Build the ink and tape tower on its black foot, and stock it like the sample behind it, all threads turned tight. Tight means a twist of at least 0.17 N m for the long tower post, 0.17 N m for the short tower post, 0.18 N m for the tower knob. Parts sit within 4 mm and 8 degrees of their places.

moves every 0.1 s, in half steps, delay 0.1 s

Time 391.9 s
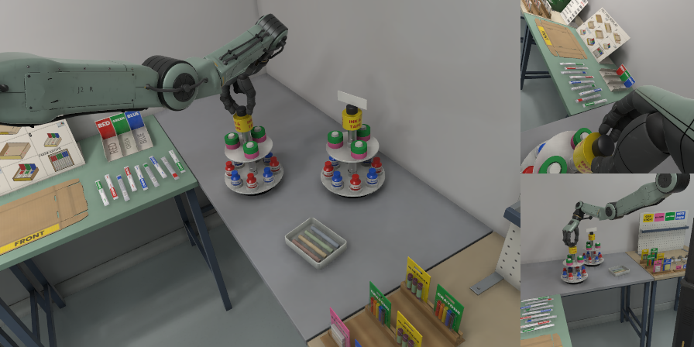C538 R464651522500600500413500550034t520529649i531582650m508582650r486548580e440588444

Rt500504500i500497500m500497500
Rt500505500i500495500m500495500
R500500500500502500500t500505500m500495500
R500500500500504500500t500504500i500498500m500495500
R500500500500518500500t500503499m500499499
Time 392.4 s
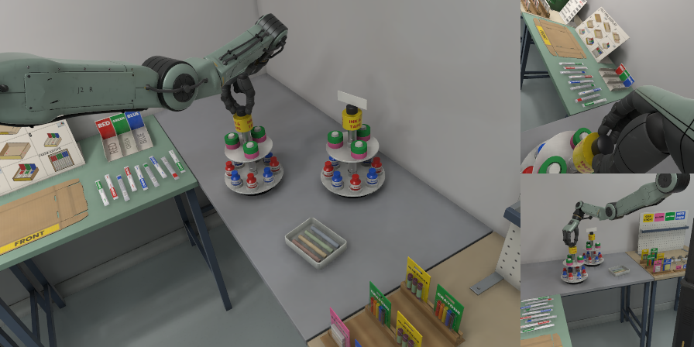C538 R465651522500600500414500551027t520533649i531579650m508578650r486548580e440589444

R501502498500532500500t501508498i499497499m500497498r500500497
R501500498500540500500t501512497i499495499m500496498r500500496
R500500500500546500500i499494498m500494498
R500500500500554500500r500500497
R499500502500560500500t502512497i499493498m500494498r500500497
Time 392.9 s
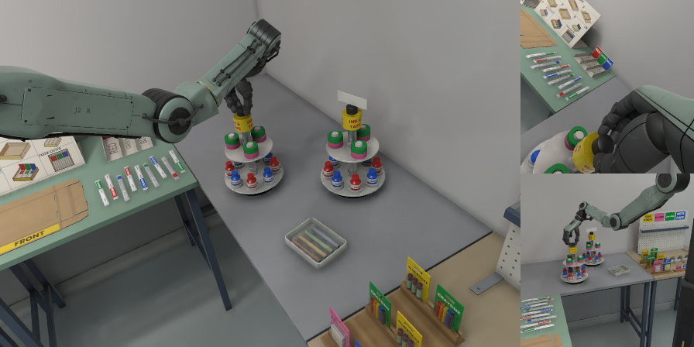C538 R465651522500600499436501577024t519535648i531579650m508577650r486548576e435603437

R499500502500566500500r500500497
R500500500501572498500r500501497
R499500502501574498500r500501497
R499500502500574500500
R500500503500574500500r500501497
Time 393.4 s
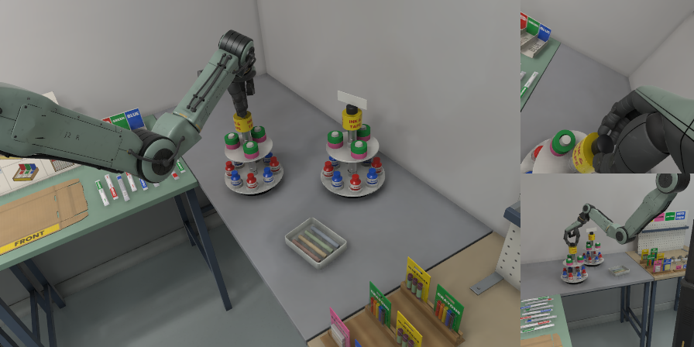C538 R464651522500600500504500600024t519535649i531578650m508577649r486549571e421622426

R500500503500572500500
R500500503501572498500
R500500503500572497500r500502499
R500500503498570499500
R502500504498570499500
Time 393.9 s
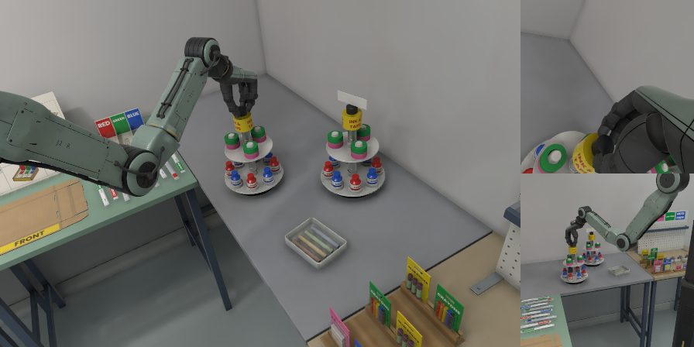C538 R464651522500600500562500579024t519534649i531578650m508576649r486551568e412626424

R503500502498572499500
R502500501498574499500
R502500501498576499500
R503500502498576499500
R503500502497576500500
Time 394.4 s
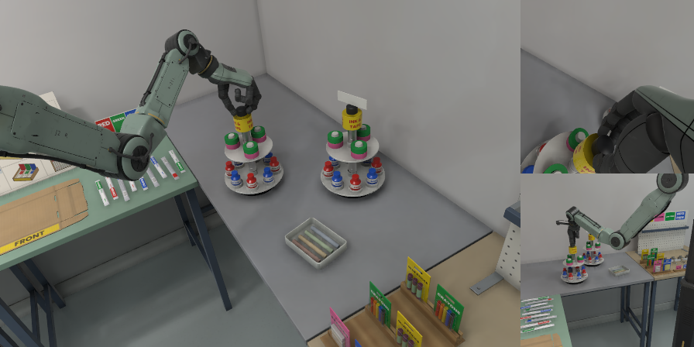C538 R464651522500600501598500521024t519534649i531577649m508576649r486552568e407622433

R503500502497576500500
R503500502497574500500
R503500500497564500500
R503500500497554500500t505514497i499496499
R503500500497550500500
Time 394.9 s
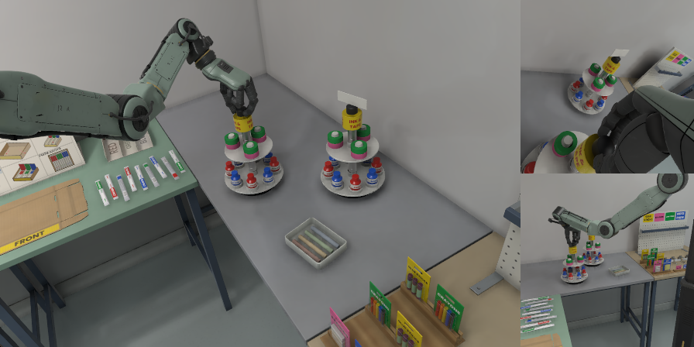C538 R464652522500600501590500457024t518534649i531576649m508576649r486552568e408607448

R503500500497548500500
R504500501499542502500
R503500500499534502500
hold
hold
